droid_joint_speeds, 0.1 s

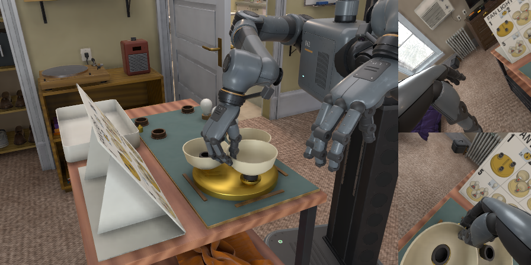R joints 108 -2 -85 66 88 -70 72, 472 299 119, -28 -9 -96, 89 35 -30, 0, tips 17 38 123, 24 53 124, 6 51 124, -13 42 57. L joints -23 65 63 122 73 -101 20, 351 572 277, 0 0 -100, -94 -35 1, 96, tips 17 13 122, 29 -106 123, 6 -107 125, -18 -107 121. Torso joints 585. Camera 630 1012 518, -11 -90 -41, -99 13 -3

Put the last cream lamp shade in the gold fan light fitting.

[0.07, -0.04, -0.22, 0.00, 0.13, 0.19, 0.05, 1.00, 0.000, 0.000, 0.000, 0.000, 0.000, 0.000, 0.000, 0.000, 0.000, 0.000, 0.000, 0.000, 0.00, -0.01, 0.01, -0.01, 0.00, 0.00, -0.01, 0.00, 0.000, 0.000, 0.000, 0.000, 0.000, 0.000, 0.000, 0.000, 0.000, 0.000, 0.000, 0.000, -0.001]
